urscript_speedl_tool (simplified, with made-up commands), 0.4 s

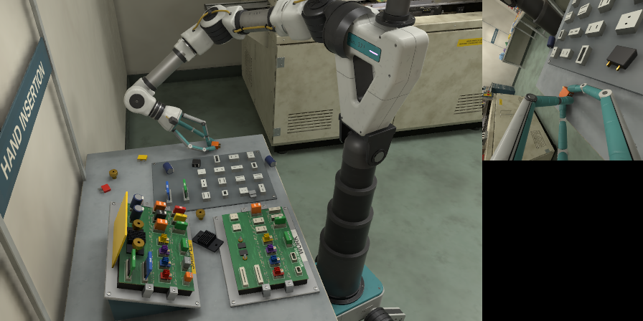R -99 876 1232, 82 57 -1, -57 82 1, 26, tips 0 19 187, 17 9 200, -17 10 200. Base. Camera 892, 0 61 79, 100 1 0

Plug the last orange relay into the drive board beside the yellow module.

speedl(in_tool([0.001, -0.019, -0.013, 0.00, 0.00, 0.00]), a=5)
rq_move(238)
set_thumb([0.000, 0.000, 0.000])
set_index([0.000, 0.000, 0.000])
set_middle([0.000, 0.000, 0.000])
set_base([0.000, 0.000, 0.000])
